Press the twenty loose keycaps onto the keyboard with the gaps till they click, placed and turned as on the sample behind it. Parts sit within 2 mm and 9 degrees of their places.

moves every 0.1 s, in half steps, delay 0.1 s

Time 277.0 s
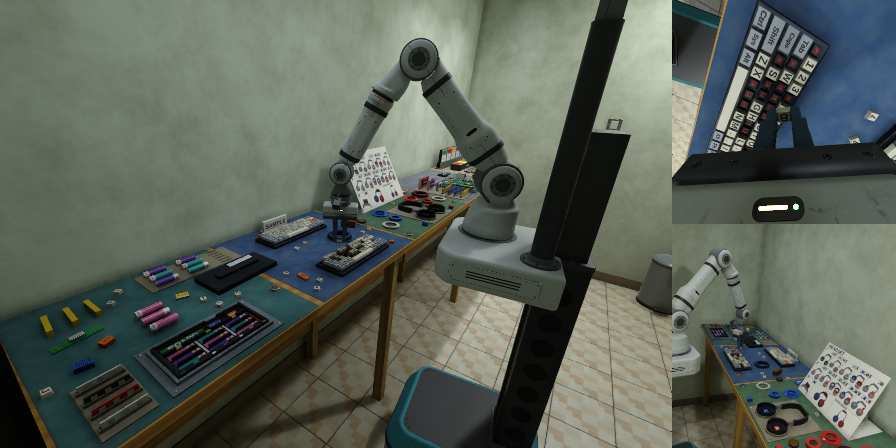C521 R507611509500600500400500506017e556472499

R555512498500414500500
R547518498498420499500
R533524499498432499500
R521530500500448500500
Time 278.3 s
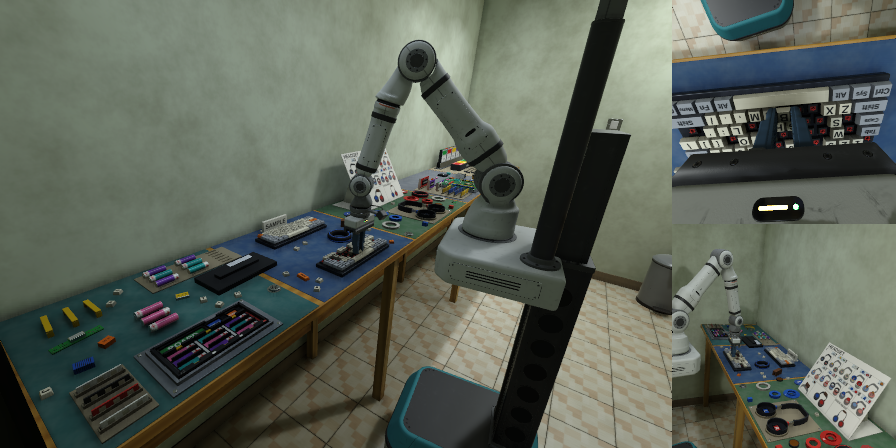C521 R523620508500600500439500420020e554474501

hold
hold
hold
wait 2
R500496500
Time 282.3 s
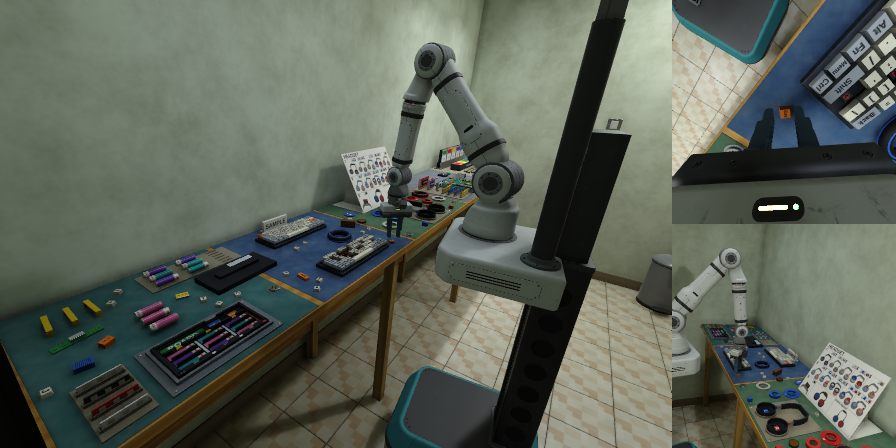C521 R559620544500600500401500484025e574471530

R496534510
R500522500
R500512500
hold
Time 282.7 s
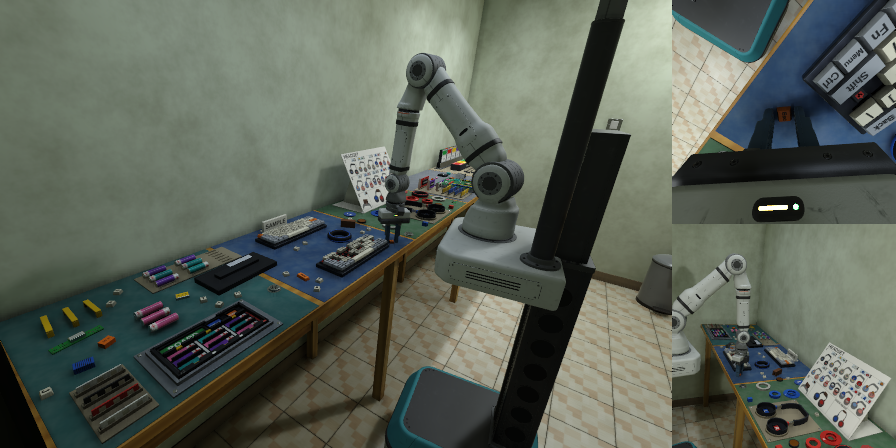C521 R558627547500600500401500484025e569477536

hold
R500500500500500500490
hold
hold
hold
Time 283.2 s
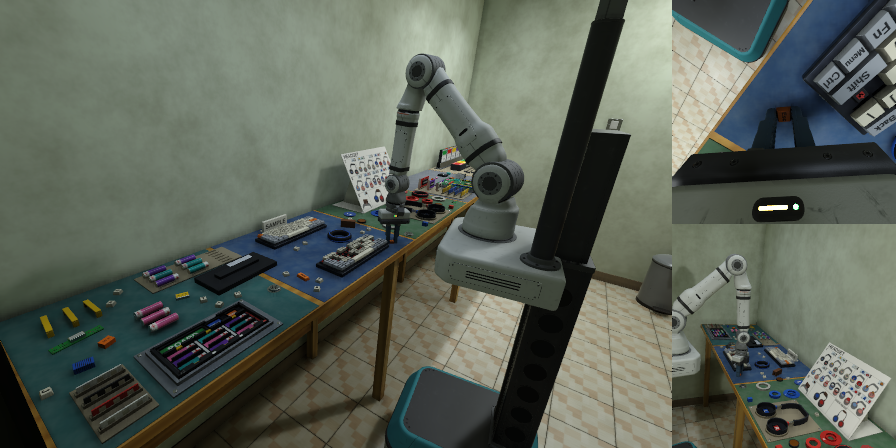C521 R558628548500600500401500484017e569477536

hold
hold
R501476498500500500491
R497450495500502500500
R482426481500508500500
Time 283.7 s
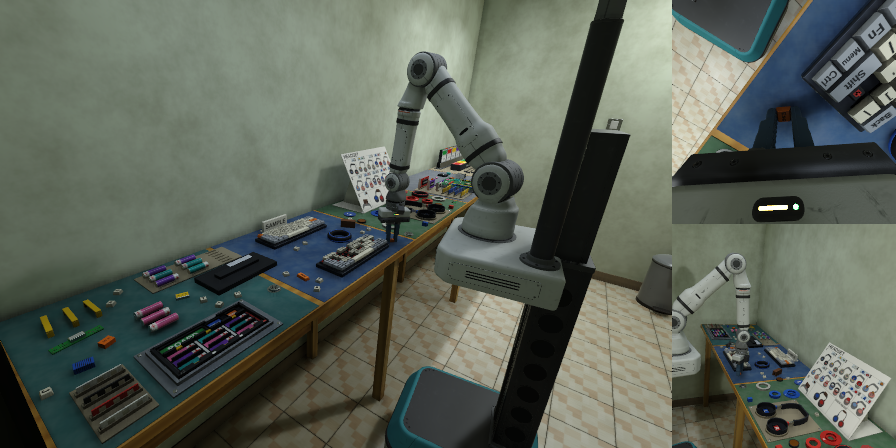C521 R558624547500600500401500484017e570476535

R461420466500516500500
R435442444500524500500
R415474427500530500500
R405496417498534499500
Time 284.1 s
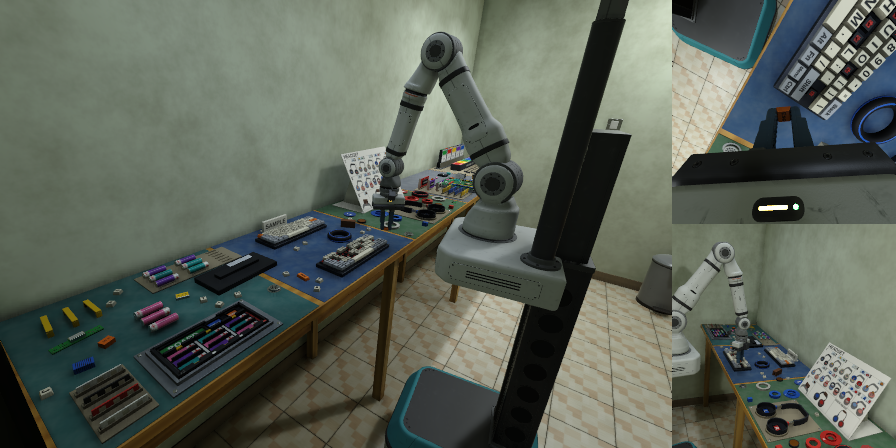C521 R548611539500600501400500498017e575466521

R403500416498536499500
R403502416499536502500
R403502416499534502500
R403502416499534502500
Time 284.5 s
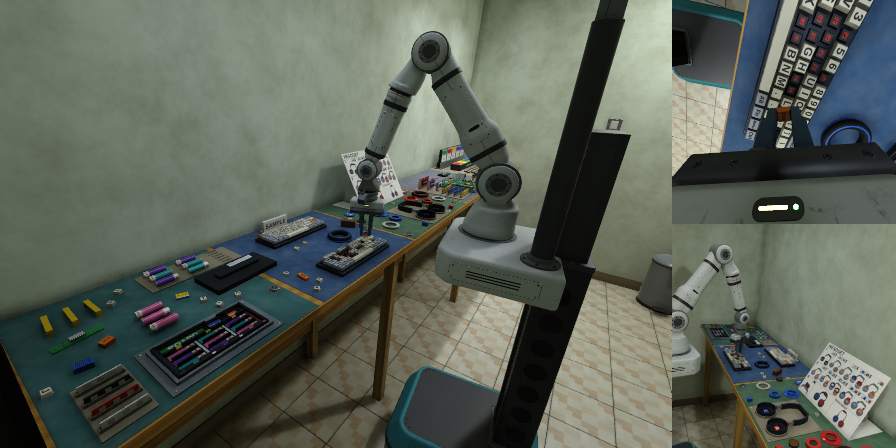C521 R530611524500600500402500520017e565467509

R402502415500534500500
R403502416500536500500
R405504417499534502500
R414518425499530502500
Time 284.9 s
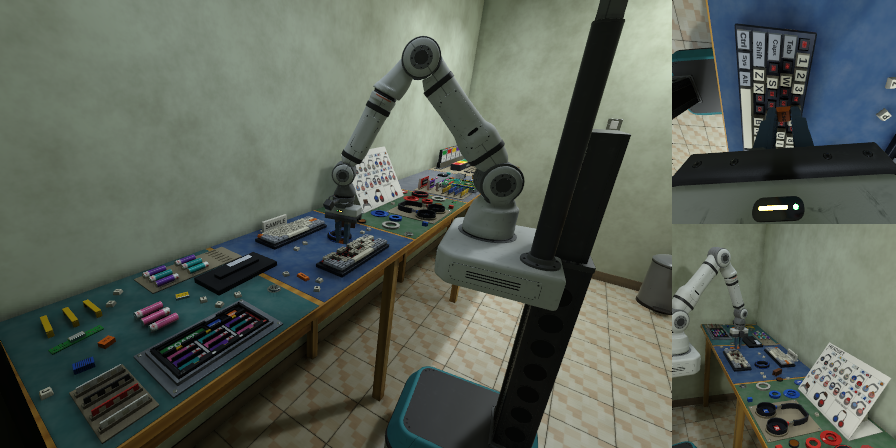C521 R507611504501600501412500547017e556472498

R428532437499526502500
R456542462500518500500
R482540484
R497526497499502502500
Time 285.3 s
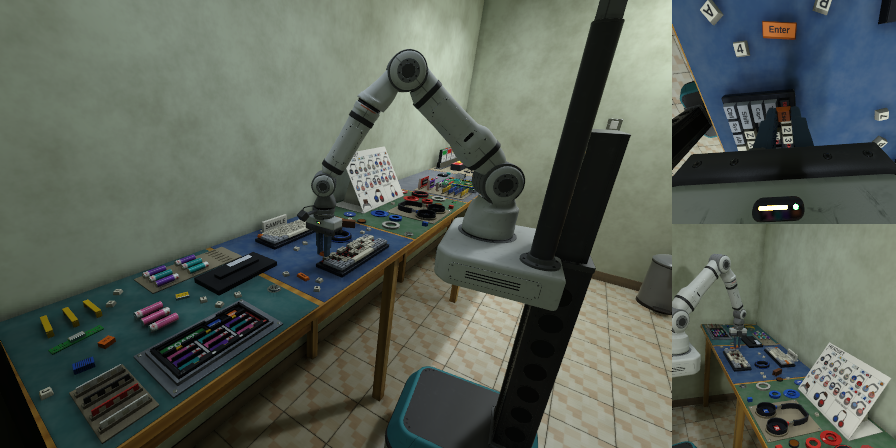C521 R494618493501600501420500560017e546481490

hold
hold
hold
R502500501500500500510
R500500500500500500505
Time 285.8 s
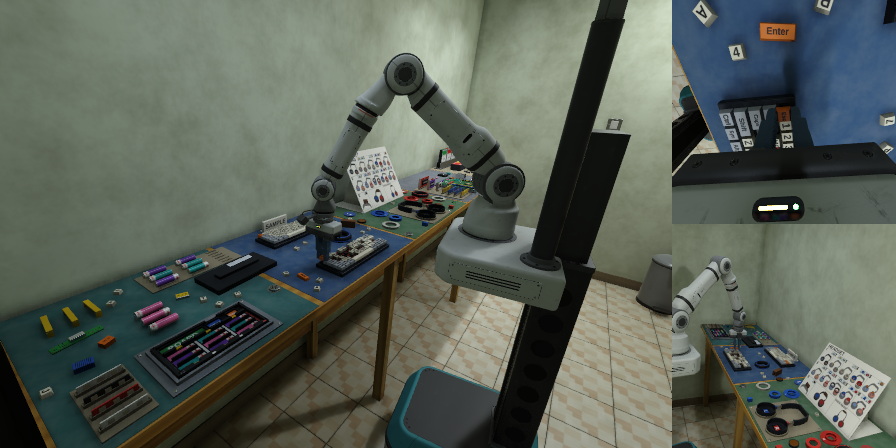C521 R494620493500600500421500561017e544483490

hold
hold
hold
hold
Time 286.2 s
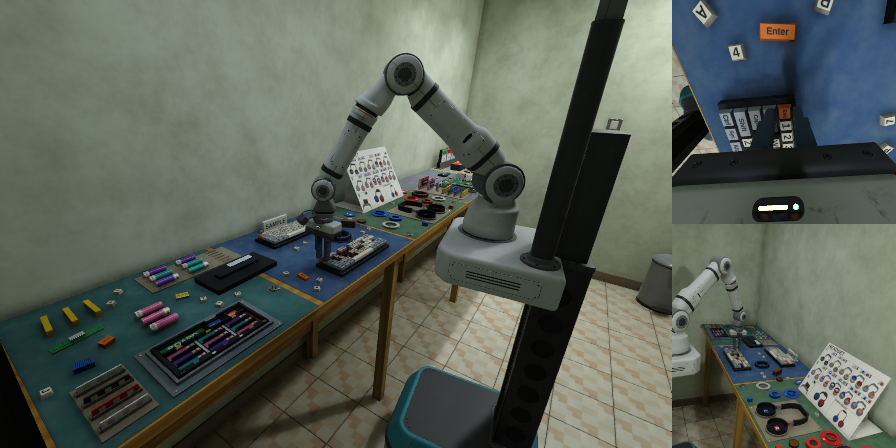C521 R494620493500600500421500561022e544483490

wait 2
R502496501
R502494501500500500484
R500496500
hold
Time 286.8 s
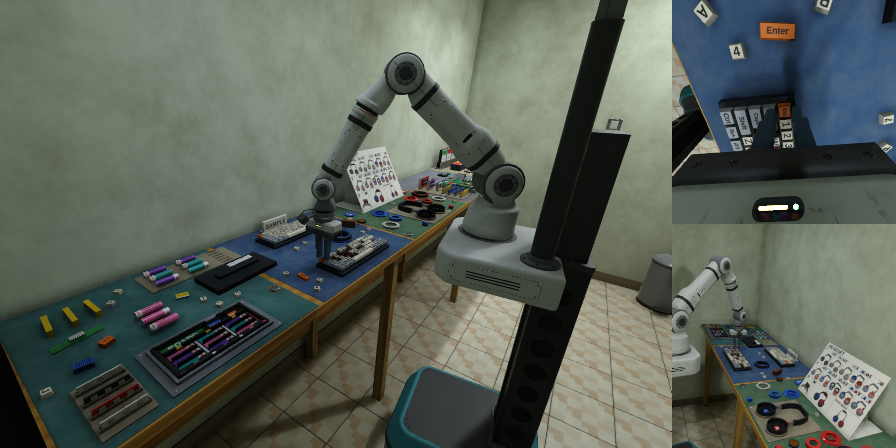C521 R494619493500600500421500561016e544482490

hold
hold
R500508500
R500516500
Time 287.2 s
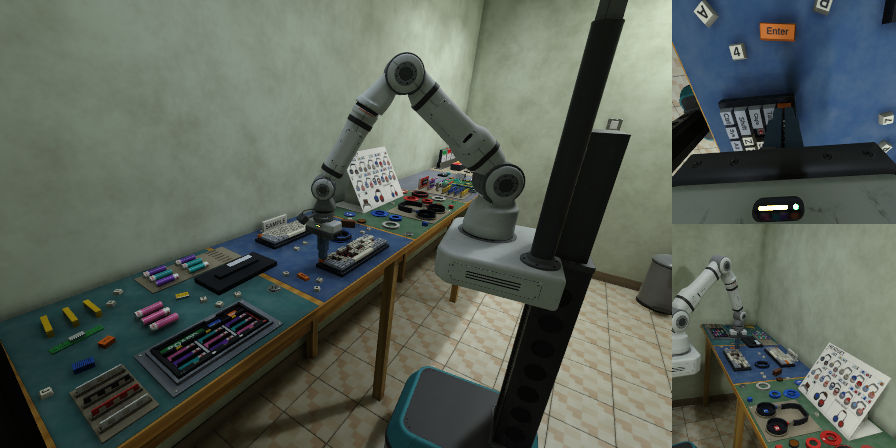C521 R494619493500600500421500561002e544482490

R500516500
R500520500
R500524500
hold
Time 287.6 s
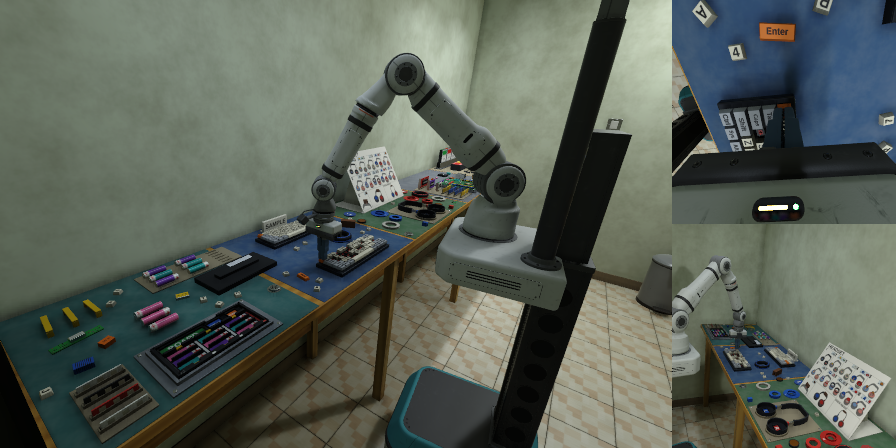C521 R494620493499600500421500561002e544483490

R500524500
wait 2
R499504502500502500523
R499484504500508500500
R494462516502524501500
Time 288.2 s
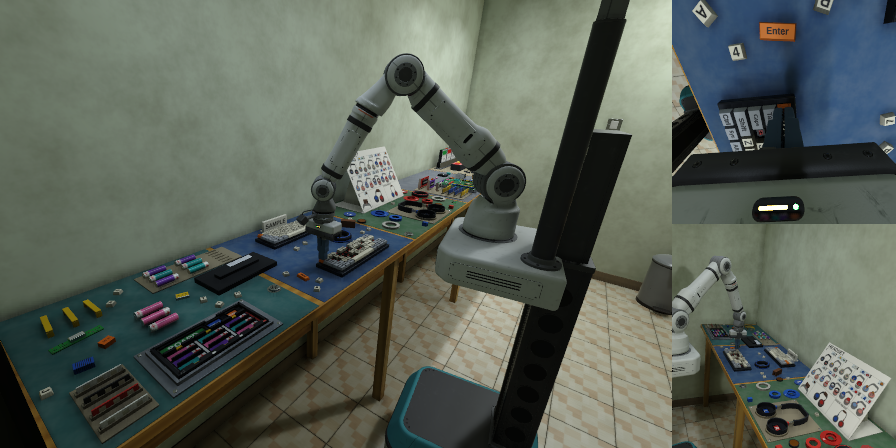C521 R494620493500600500421500561002e544483491

R489450531502544501500
R478462550500566500500
R469480566500582500500
R467492575500590500500
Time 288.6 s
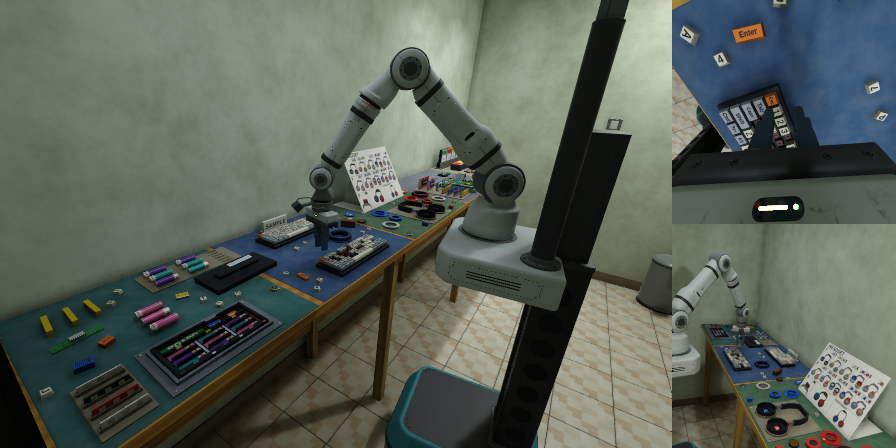C521 R492612498500600500437500578025e547479494

R470498574500592500500
R470500574501592498500
R467500575501590498500
R467500575500590500500
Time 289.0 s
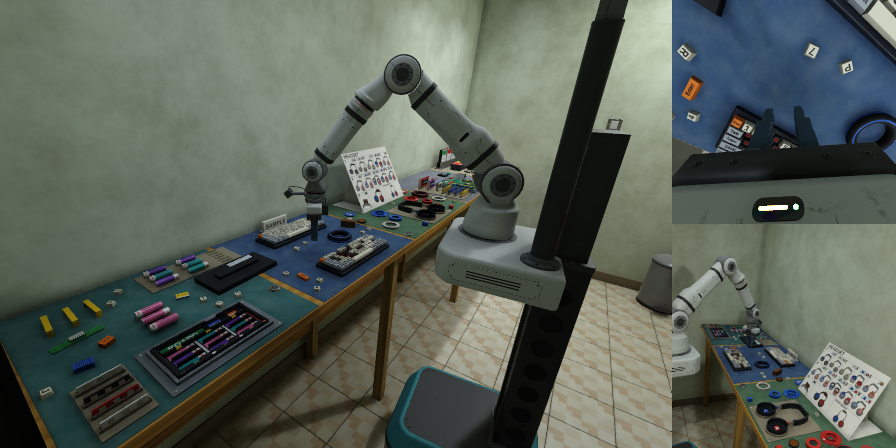C521 R486611513500600500498500600025e545483502

R468500573502592501500
R470504572502592501500
R471510567500588500500
R476520556500580500500
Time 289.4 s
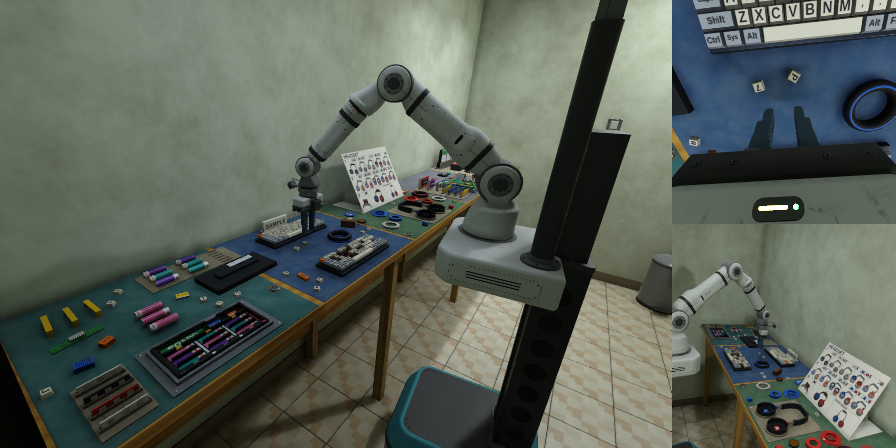C521 R479611529500600500560500580025e543488511

R484530539501566498500
R493532520501544498500
R498528509502522501500
R499516502502508501500
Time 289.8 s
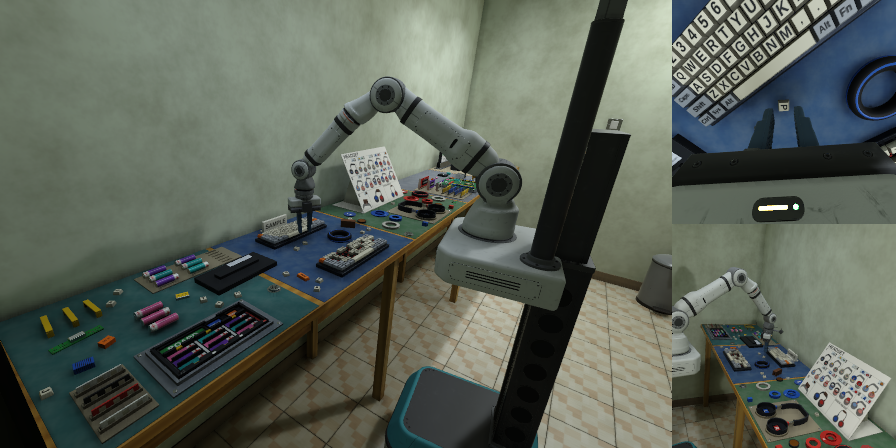C521 R475617540501600500594499535025e539496516

hold
R501500498
hold
R501502498
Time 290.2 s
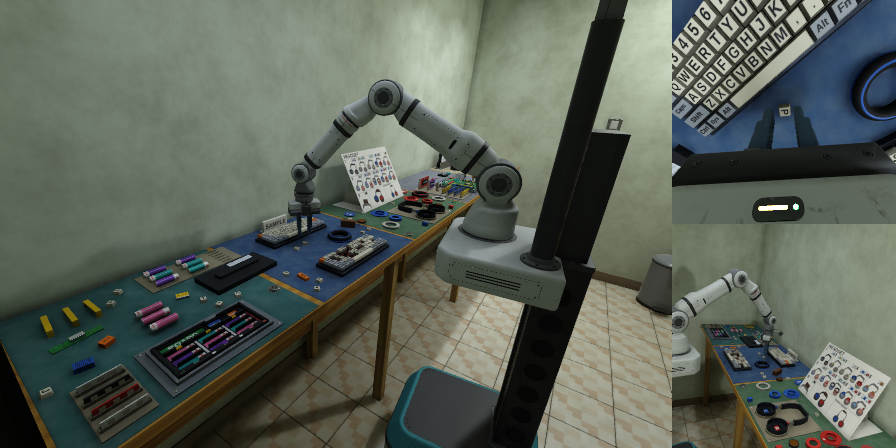C521 R474619540500600500595500532025e538497516

R502518491
R504534483
R505540485500502500500
R504536493
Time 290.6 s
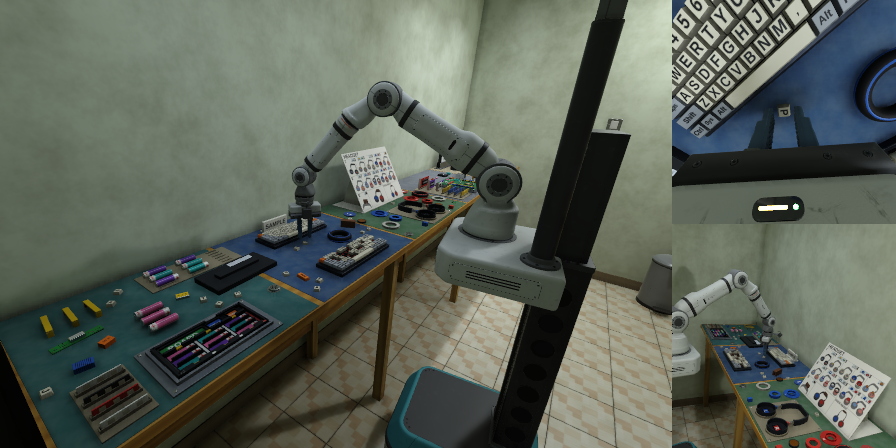C521 R475622538500600500595500532025e537498516

R503524497
R501512498
hold
hold
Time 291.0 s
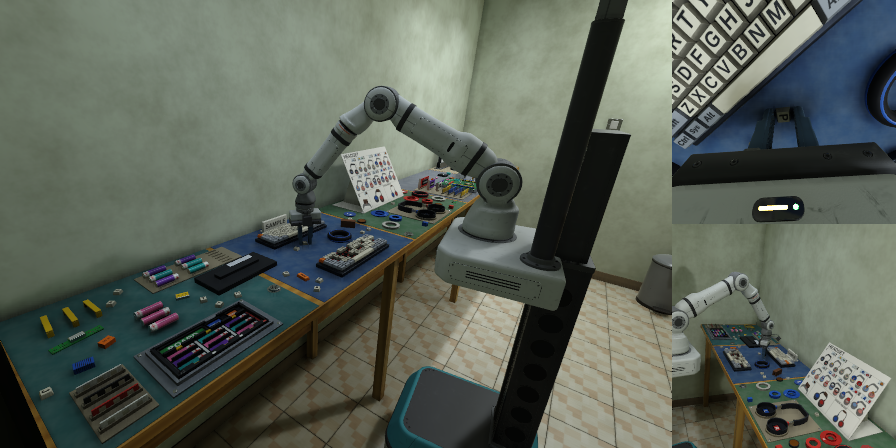C521 R476628537500600500595500531024e536501516

R498504499500500500490
hold
hold
hold
hold
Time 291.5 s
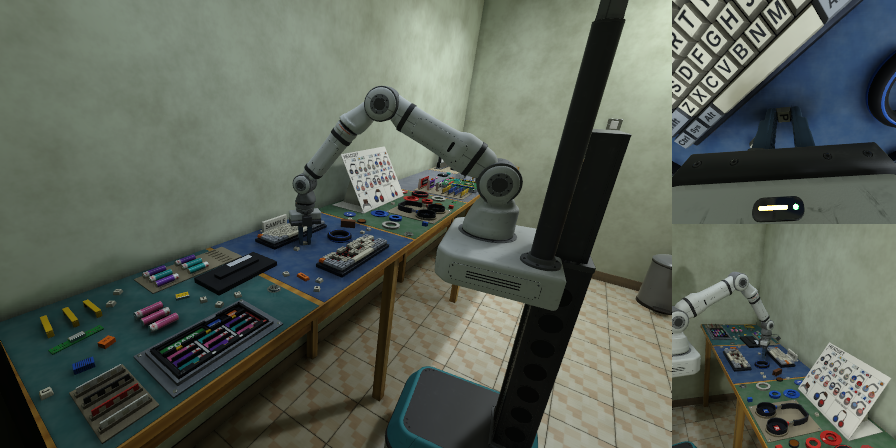C521 R475628537499600501595500531019e536501516

hold
R502482501498498499491
R503460500498492499500
R510438498500474500500
R522432496500454500500
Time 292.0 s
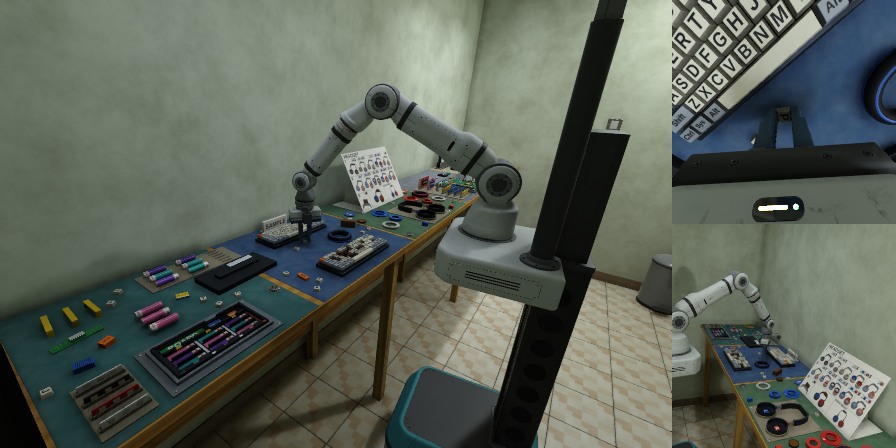C521 R475625538500600500595500532017e537499516

R545440494500434500500
R566456494500418500500
R582476491500410500500
R587490488498410499500
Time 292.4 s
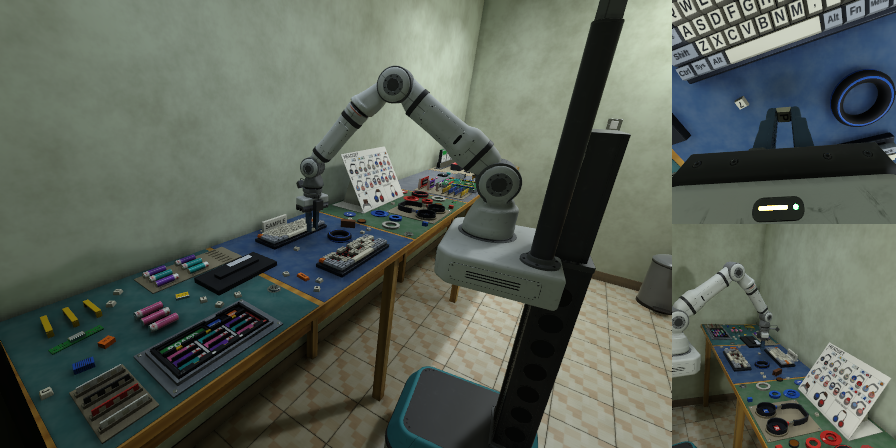C521 R484612536500600500570500571017e545487514

R590500488498410499500
R589500490500408500500
R589500490500408500500
R590500488500408500500
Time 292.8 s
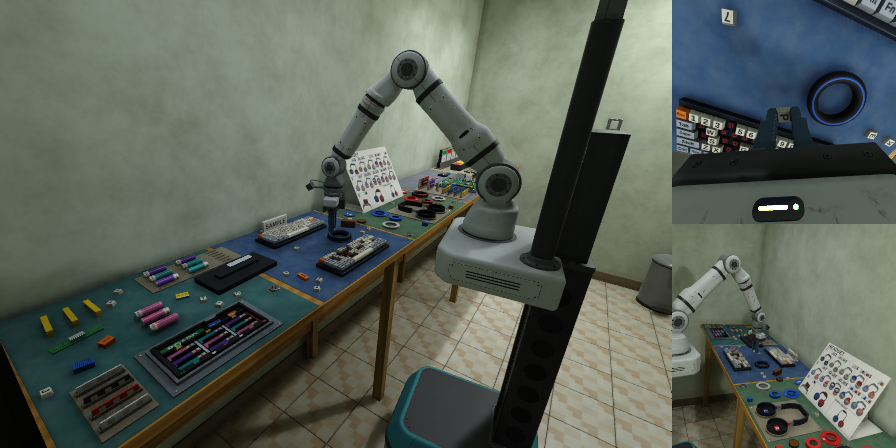C521 R500611534500600500520500598017e554477513

R587504488500408500500
R584508488500410500500
R569522491501418498500
R549534495501432498500
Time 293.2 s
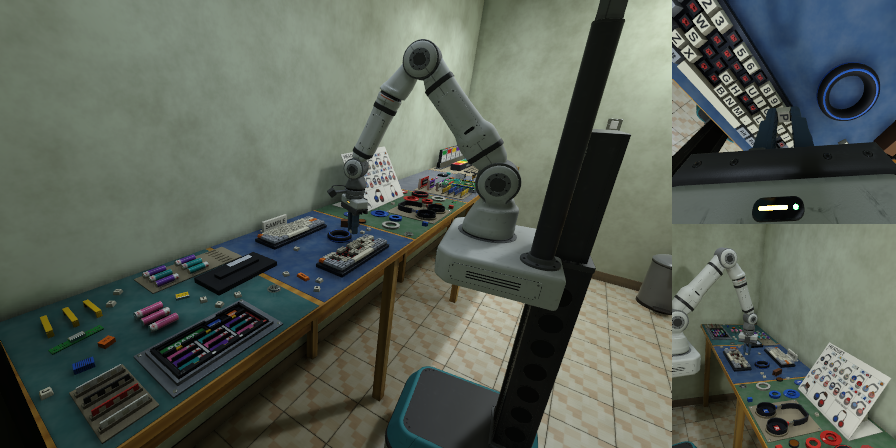C521 R519611531499600500454500589017e562471513

R525538495498456499500
R510532498498478499500
R502518501500492500500
hold
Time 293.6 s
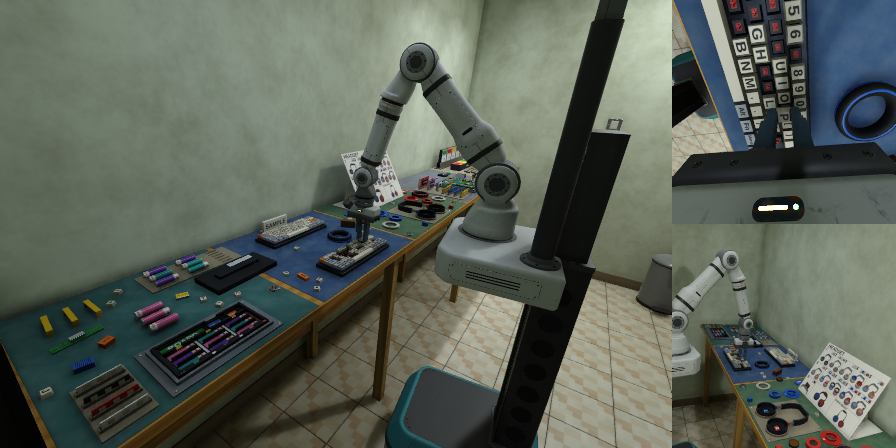C521 R528619530500600500421500562017e559474515

R500500500
hold
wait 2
R499500502
hold
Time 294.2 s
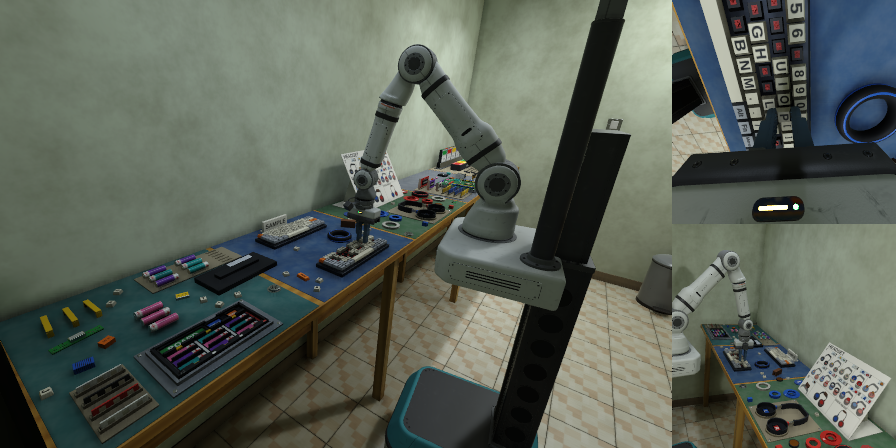C521 R528620530500600500421500561017e558474515

hold
hold
R500500500500500500510
R500500500500500500505
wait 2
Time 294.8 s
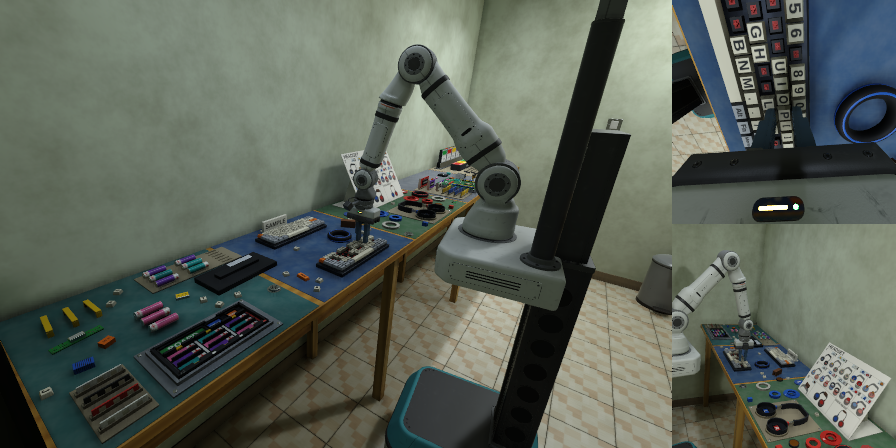C521 R528620530500600500421500561025e558474515

hold
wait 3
R500498500
R500496500500500500484
R500496500
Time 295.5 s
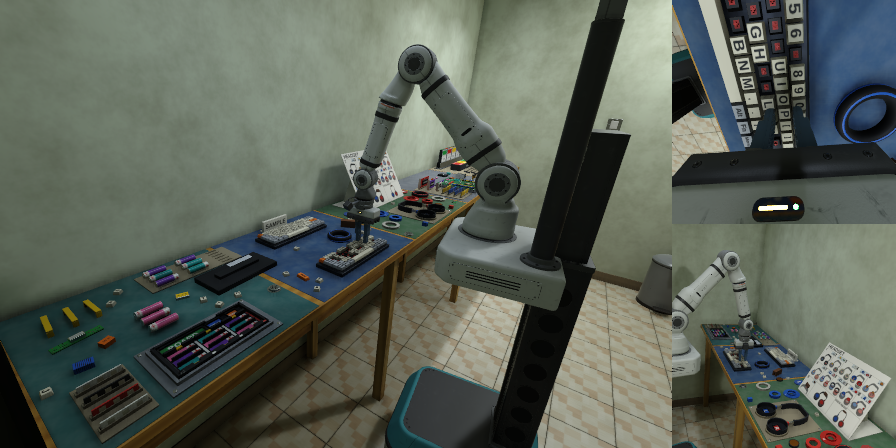C521 R528620530500600500421500561022e558474515

hold
hold
hold
hold
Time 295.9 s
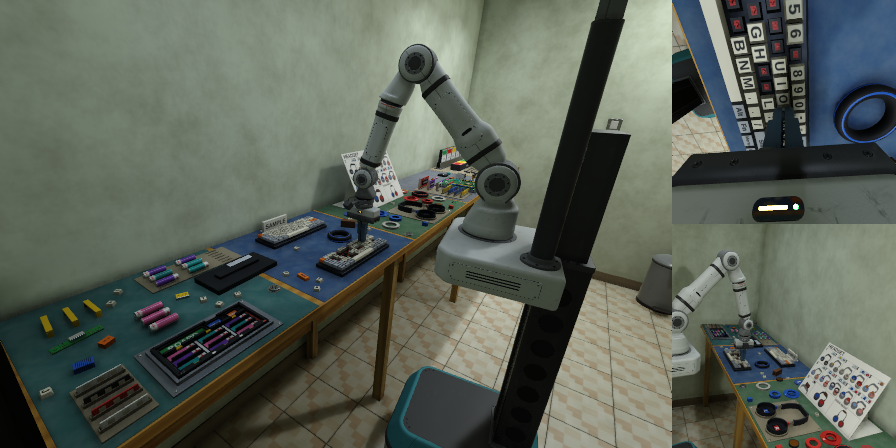C521 R528619530500600500421500561002e559474515

hold
R500506500
R500514500
R500514500
R500518500
R500518500
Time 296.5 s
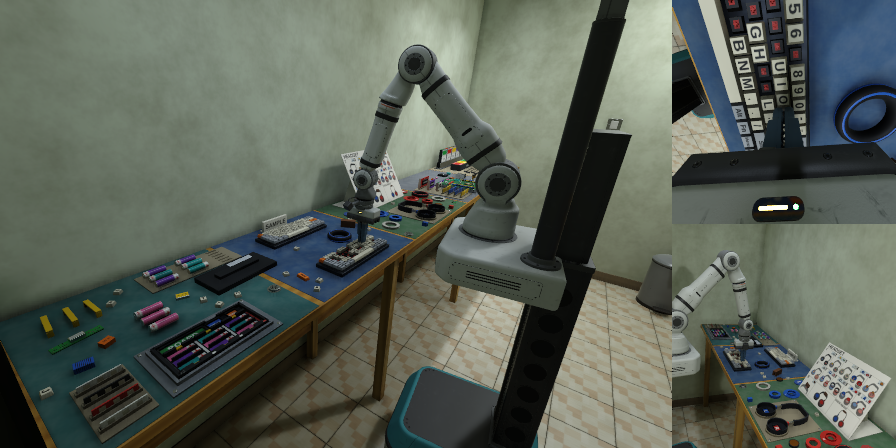C521 R528620530500600500421500561002e558475515

R500520500
hold
hold
R498498499500500500523
R497476492
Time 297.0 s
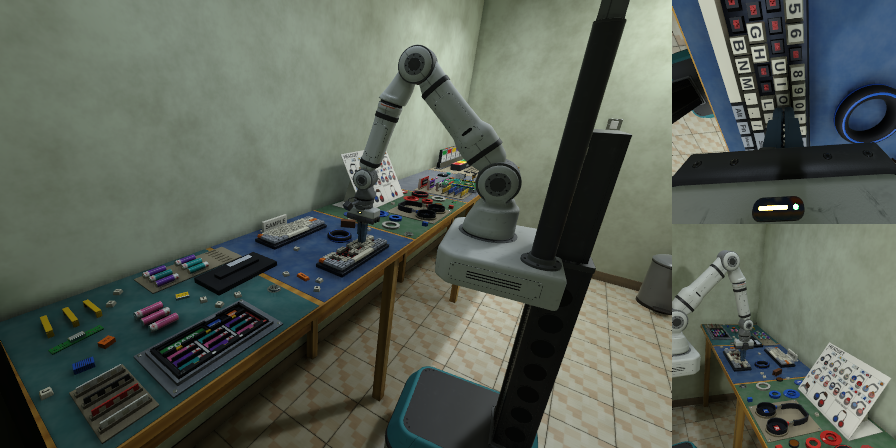C521 R528620530500600500421500561002e558475515

R482454466
R466448436
R449466413500498500500
R441488401
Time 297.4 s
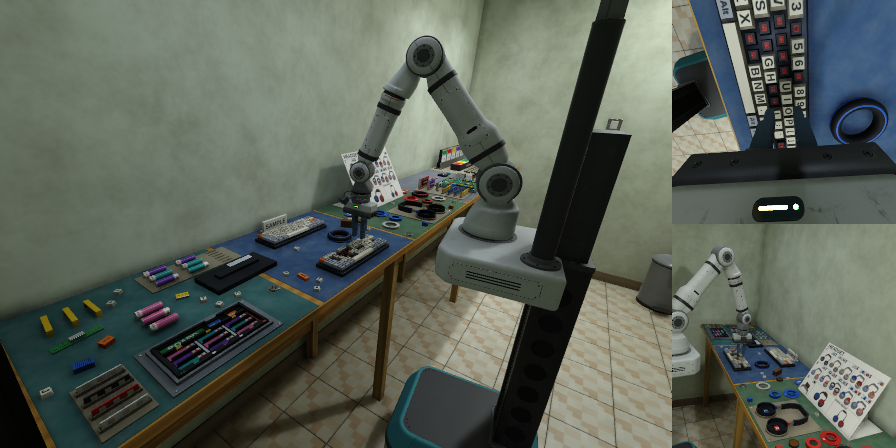C521 R522611521500600500421500561025e561470509

R439498394500498500500
R440500392
R439500394499498502500
R437502395
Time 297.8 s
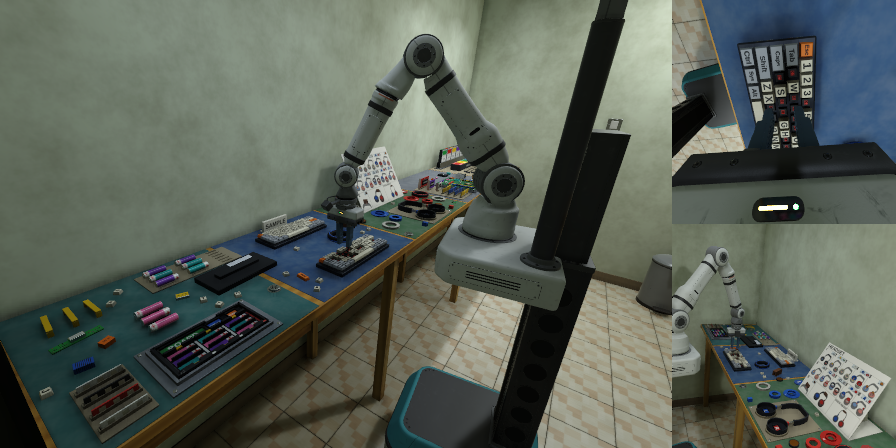C521 R511611501500600501420500560025e556471495

R439502394500498500500
R440504395500498500500
R445514405
R453528422497498500500
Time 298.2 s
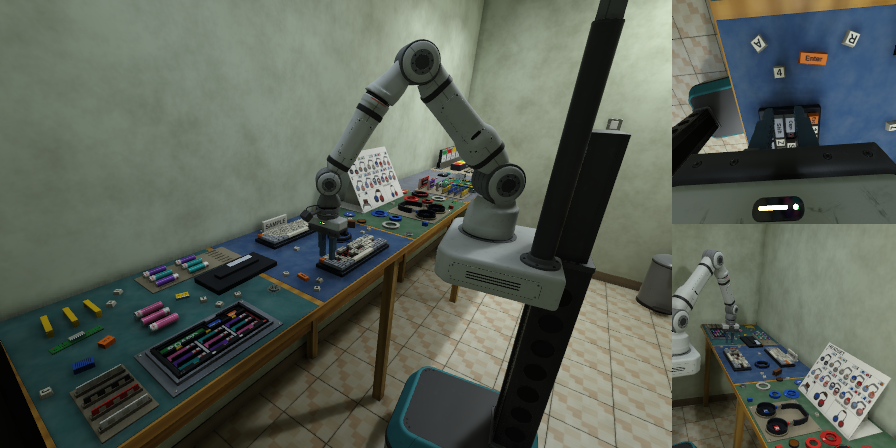C521 R496612477500600501419500559025e550476482

R473536452
R489536482
R498522496
R500508500
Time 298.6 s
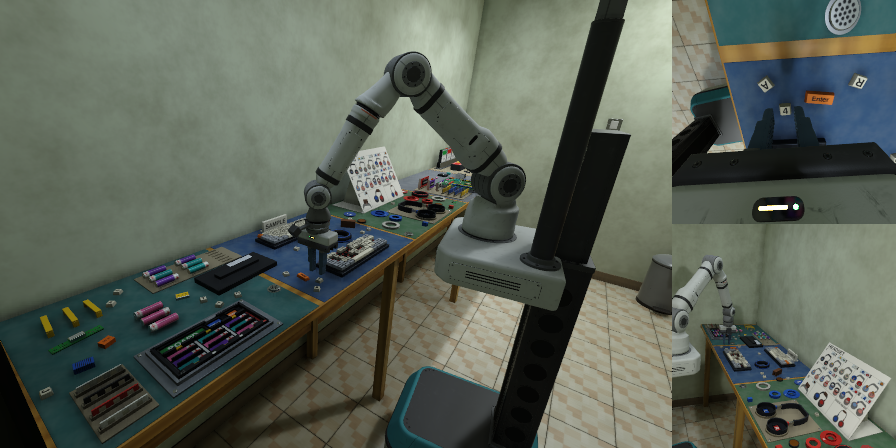C521 R491619468500600500418500558025e544484476

hold
hold
R506516511
R511532518
R511540515500502500500
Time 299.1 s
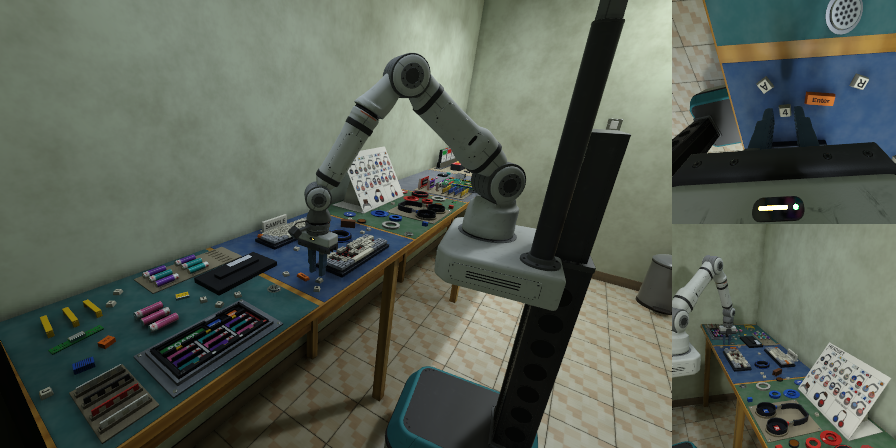C521 R491620469500600500418500558025e543485476

R505534507
R502524501
R500512500
hold
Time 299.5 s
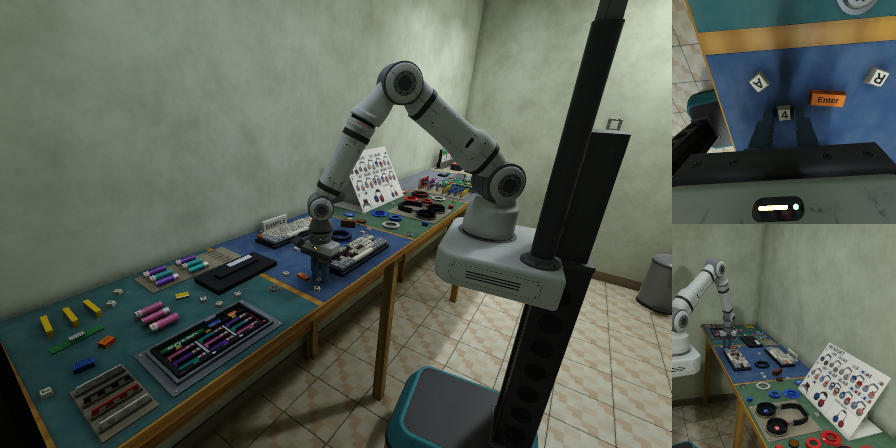C521 R492627471500600500419500559025e540489477

hold
R500500500500500500490
hold
hold
hold
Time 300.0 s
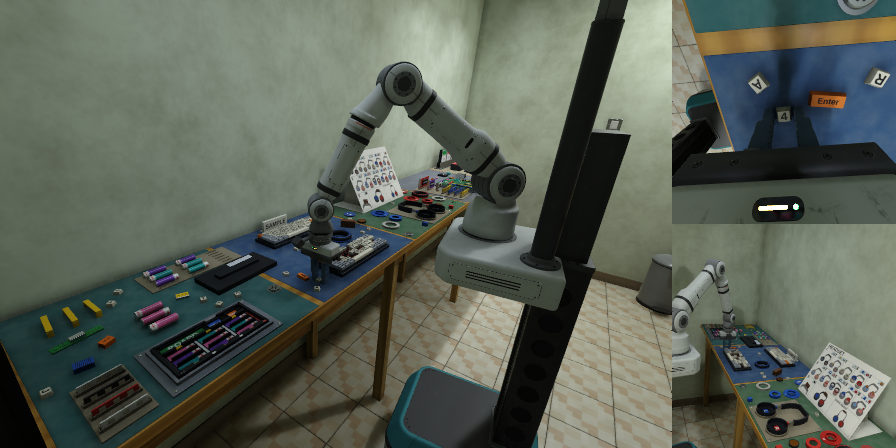C521 R492628471500600500419500559021e540489477

hold
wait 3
R503480500500502500491
R503456503500508500500
R505434512500530500500
